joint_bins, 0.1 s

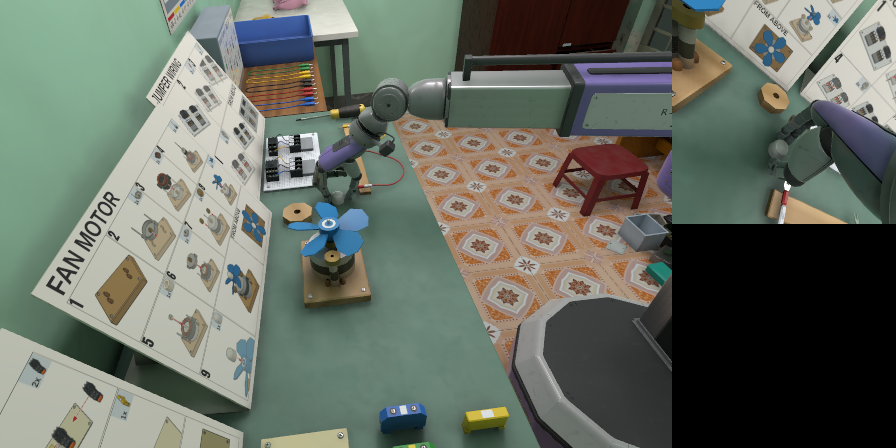R joints 16 89 169 9 -53 -16, 786 -176 17, 0 0 -100, 100 -7 0, 29, tips 15 25 122, 24 69 123, 6 69 123, -9 31 78, -18 32 70. Torso joints 532. Base. Camera 816 528 538, -2 -76 -65, -99 9 -7

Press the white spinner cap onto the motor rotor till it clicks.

128 128 128 128 128 128 31 128 130 128 128 127 128 128 128 128 128 128 128 128 128 128 128 128 128 128
